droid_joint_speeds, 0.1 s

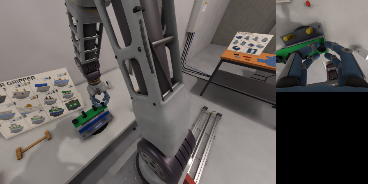R joints 1 17 127 0 36 104, 689 -6 132, 1 0 -100, -26 -97 0, 13, tips 18 -14 147, 18 14 147, -18 14 147, -18 -15 147. Torso joints 435. Base. Camera 258 129 564, 51 -54 -66, -73 -69 0

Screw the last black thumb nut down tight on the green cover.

[0.00, 0.02, -0.03, -0.01, 0.05, -2.26, 0.90, 0.000, 0.000, 0.000, 0.000, 0.000, 0.000, 0.000, 0.000, 0.000, 0.000, 0.000, 0.000, 0.000, 0.000, 0.000, 0.00]
